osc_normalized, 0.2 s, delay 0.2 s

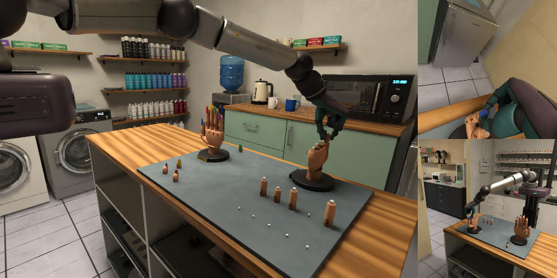R 789 -193 149, 3 1 -100, 71 -70 1, 2, tips 15 36 124, 15 61 125, 7 45 63, -10 42 56, -22 41 51. Base. Camera 92 -463 333, 61 74 -29, 77 -64 0

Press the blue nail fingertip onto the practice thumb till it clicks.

[-0.006, 0.001, -0.037, 0.004, 0.001, 0.008, 1.00, 0.003, 0.019, -0.016, 0.006, -0.019, -0.016, 0.000, 0.000, 0.000, 0.002, 0.007, -0.002, 0.000, 0.000, 0.000, 0.000, 0.000, 0.000]
